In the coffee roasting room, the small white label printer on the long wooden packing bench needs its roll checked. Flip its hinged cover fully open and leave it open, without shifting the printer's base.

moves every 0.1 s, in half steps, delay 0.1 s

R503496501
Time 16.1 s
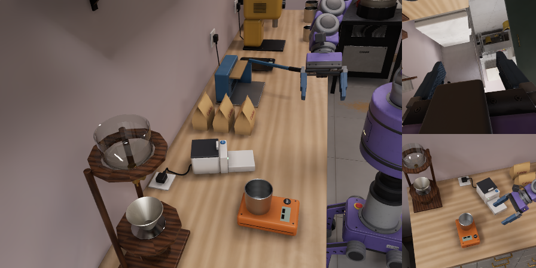C537 R576624449483556419597496476094e629565536

B500503500
B500512501
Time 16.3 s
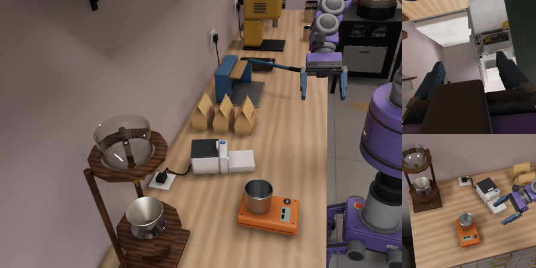C537 R576624449483556419597496476094e629565536

B500524502
B500537504
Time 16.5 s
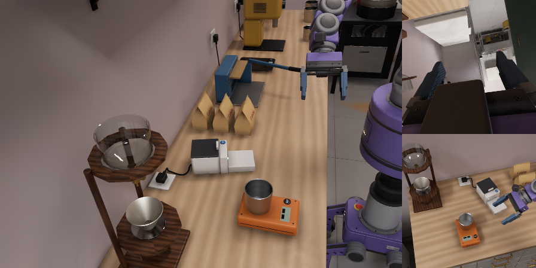C537 R576623448483555418597496476094e628565534

B500547505
B501554505
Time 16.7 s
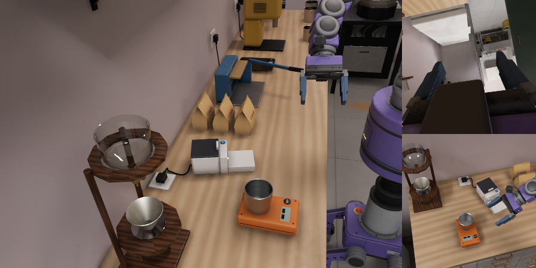C537 R573623439483555418597496477094e625565526

B501559505
B500562506
